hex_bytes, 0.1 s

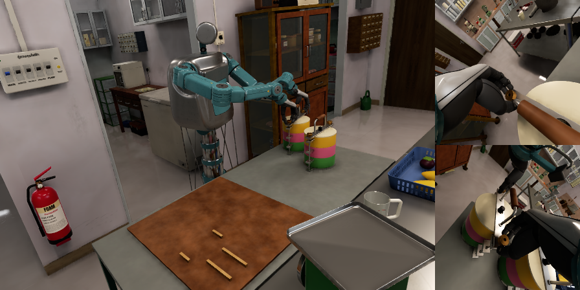R 333 512 1471, 0 100 0, 90 0 44, 27, tips 15 26 124, 24 68 125, 6 68 125. L 448 512 1634, 0 100 0, -90 0 -44, 27, tips 15 -26 124, 24 -68 125, 6 -68 125. Base. Camera 714, -4 38 92, 99 11 0

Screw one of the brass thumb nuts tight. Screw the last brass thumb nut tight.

8018028057FF800819BD07FF8208008007E88008007EB8008037FB7FC800802818BC48017EE8007FF80F80080081A800800800800
